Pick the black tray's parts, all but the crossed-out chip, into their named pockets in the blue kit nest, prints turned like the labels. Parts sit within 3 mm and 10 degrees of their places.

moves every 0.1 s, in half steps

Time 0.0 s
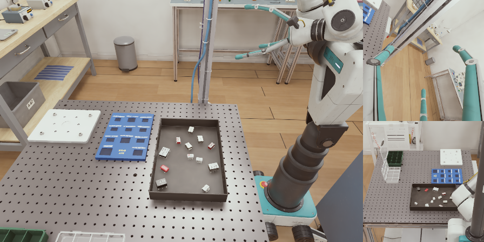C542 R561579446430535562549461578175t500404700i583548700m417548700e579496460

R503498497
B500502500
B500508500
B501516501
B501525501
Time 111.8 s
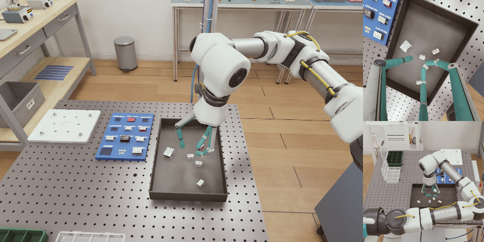C542 R515632362488599507598513486031t500459700i510506700m489506699e589577415

R536498467483500466500
R520498482488500479500
hold
hold
hold
hold
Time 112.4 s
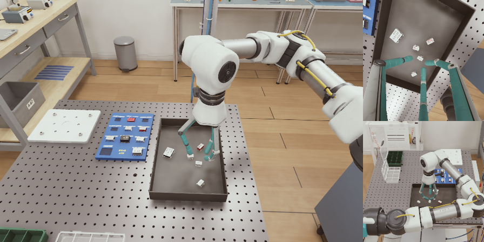C542 R519632359500600500599500486031t500459700i510506700m489506699e586576414

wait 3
R501504496
R501514496500502500500
R501526496
R501534496500504500500
R501540496
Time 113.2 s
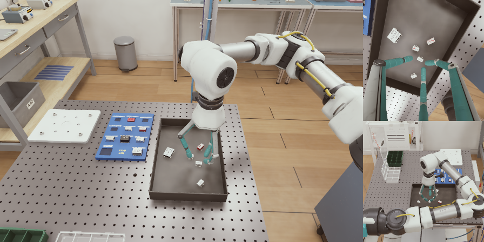C542 R519635358500600500599500485031t500459700i510506700m489506699e586577414

R503540497
R503530497
R502516498
hold
hold
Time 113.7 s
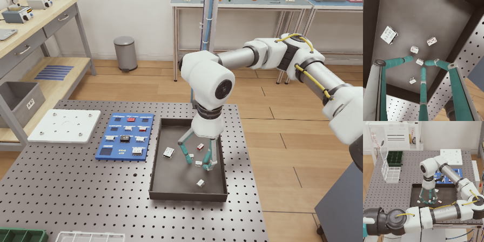C542 R519642358500600500599500484031t500459700i510506700m489506699e586578414

R503498497
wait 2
Rt500504500i498499501m502499501
hold
Rt500504500i498499500
R500498498t500504500i497498500m503498500
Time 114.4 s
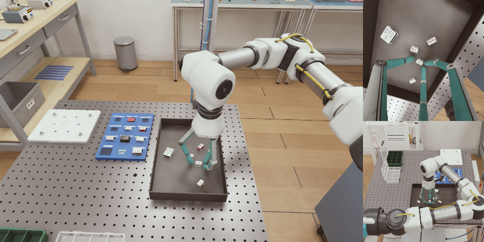C542 R519642358500600500599500484026t500463700i509505700m490506700e586578414

Rt500504500i496498499m503498499
Rt500504500m504498499
Rt500504500i499499499m504498499
Rt500504500m502499500
Rt500504500m501500500
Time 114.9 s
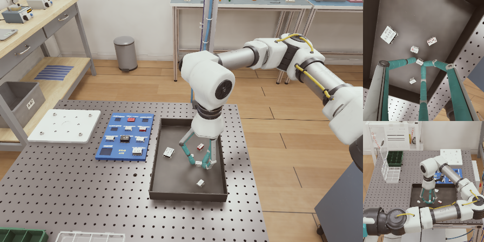C542 R519642358500600500599500484016t500469700i506503699m494503699e586578414

Rt500504500
Rt500504500
Rt500504499i499500500
Rt500505499
Rt500505499i498499500m500499500
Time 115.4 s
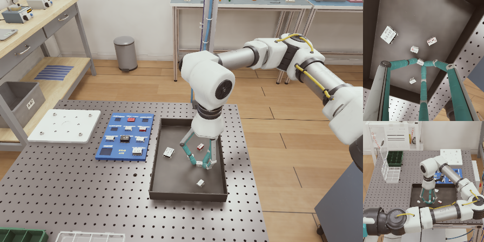C542 R519642358500600500599500484014t500474700i506504700m494504700e586578414

R502492498m500497499
R502484498i498497499m500496499
R498468500502500502500i498496499m501496499
R493454505505498507500
R476446515511498517500
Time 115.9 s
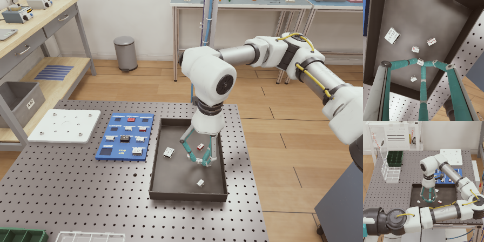C542 R518639358499600500599501484014t500474700i505504700m493504700e586578414

R459446528515498528500
R440460540519498535500
R426476552520496539500
R416490558519496535500
R411496563516496528500
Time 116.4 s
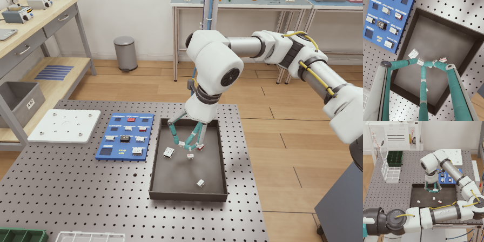C542 R505631367477597512596524487014t500474700i505504700m494503700e588577415

R409498564512496519500
R407498564510494512500
R404496565
R404496565503496503500e459488491
R404496565502496500500e450484487
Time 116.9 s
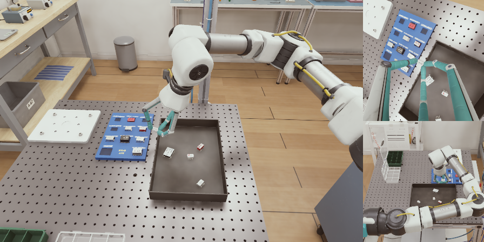C542 R481631384467593517594535493014t500474700i505504700m494503700e582576413

R404496565501496496500
R402496567498496491500
R400496567493496484500
R405498563489496477500
R412500559487496473500
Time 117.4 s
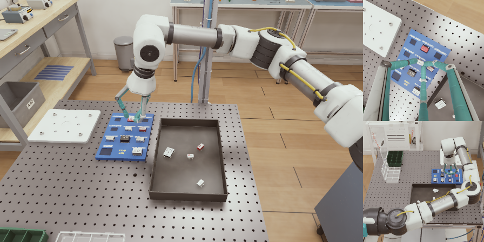C542 R462631397474596514596527495014t500474700i505504700m494503700e564572407

R424506551486496470500
R438510540487496473500
R450514534489498477500
R462516525492498482500
R474522517495500487500
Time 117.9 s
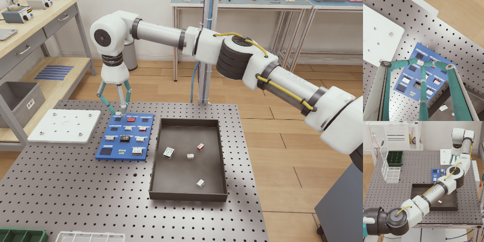C542 R447634408496600501600504496014t500474700i505504700m494503700e538571389

R486522507498500491500
R498518502
R504510501
R504504499
hold
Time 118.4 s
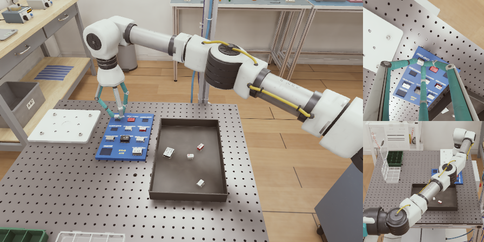C542 R445638409500600500600500496014t500474700i505504700m494503700e531573382

hold
hold
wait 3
R508498493500504500500
R508502493500508500500
R508504493
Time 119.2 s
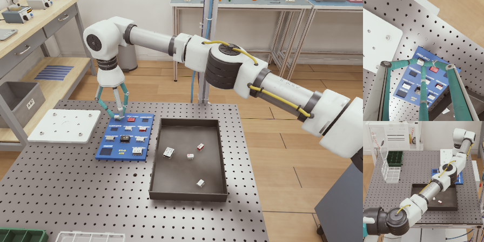C542 R445638409500600500600500494014t500474700i505504700m494503700e532573383

R505508495
R505508495
R505506497
R505502497
hold
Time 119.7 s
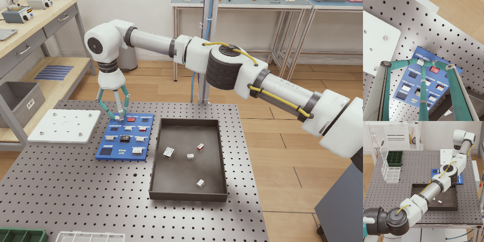C542 R445640409500600500600500493013t500474700i505504700m493503700e532574384

Rt500502500m501500500
Rt500503499i499498499m502500499
Rt500504499m503499499
Rt500505499m504498499
hold
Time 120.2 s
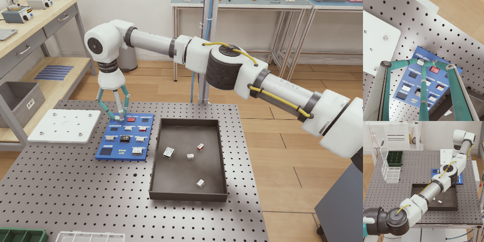C542 R445641408500600500600500493014t500474700i506504700m494504700e532574383

Rm502497499
R507498497
hold
hold
hold
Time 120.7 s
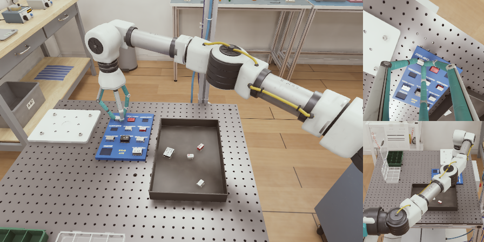C542 R445641409500600500600500493013t500475700i506504700m495504700e532574384

hold
R501498496500504500500
R499498496500508500500
hold
hold
hold
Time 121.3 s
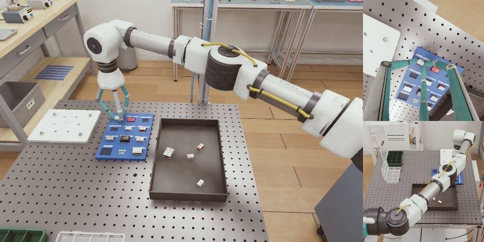C542 R445641408500600500599500489013t500475700i506504700m495504700e531574383

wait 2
R505498497t500497500i502501500m498501500
Rt500498500
Rt500498499
Rt500498500i502501500m498501500
Rt500497500
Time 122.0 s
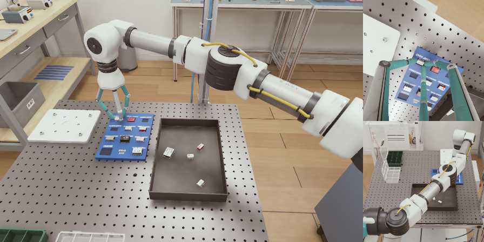C542 R445641409500600500599500489017t500472699i507505699m493505699e531574383

Rt500496501i502501500m498501500
Rt500496500i503502500m497502500
R505496495t500496500
Rt500496500m499501500
Rt500496500
